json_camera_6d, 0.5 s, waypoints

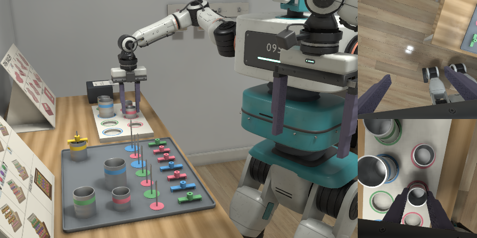R -189 -37 1544, 0 94 35, 96 -10 26, 43. L 244 37 742, 1 94 35, -65 -26 71, 128. Base. Camera 1351, -1 -94 -35
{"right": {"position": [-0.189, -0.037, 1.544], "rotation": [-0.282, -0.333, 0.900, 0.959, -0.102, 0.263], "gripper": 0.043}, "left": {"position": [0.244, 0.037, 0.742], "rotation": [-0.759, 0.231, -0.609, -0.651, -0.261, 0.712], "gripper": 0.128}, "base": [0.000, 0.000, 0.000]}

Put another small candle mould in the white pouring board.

{"right": {"position": [-0.189, -0.033, 1.546], "rotation": [-0.282, -0.333, 0.900, 0.959, -0.103, 0.263], "gripper": 0.060}, "left": {"position": [0.244, 0.037, 0.742], "rotation": [-0.759, 0.231, -0.609, -0.651, -0.261, 0.712], "gripper": 0.128}, "base": [0.000, 0.000, 0.000]}
